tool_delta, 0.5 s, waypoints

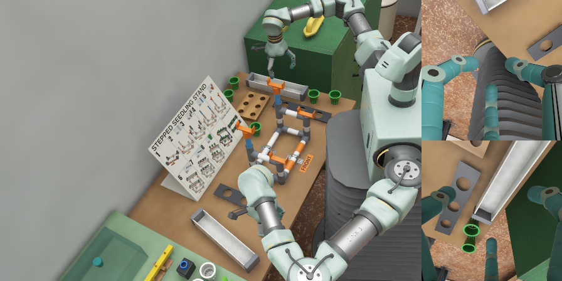R 62 1162 1357, 0 100 -1, 54 1 84, 98, tips 0 -57 146, 49 28 147, -49 28 147. L -54 1128 599, 2 100 0, -72 2 69, 40, tips 0 28 146, 24 -14 147, -24 -14 147. Base. Camera 1329, -15 75 64, 98 20 0

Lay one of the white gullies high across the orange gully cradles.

R535537598499501499501t500500501i500500500m500500500 L500500500500500500499t500500500i500500500m500500500 B500500500
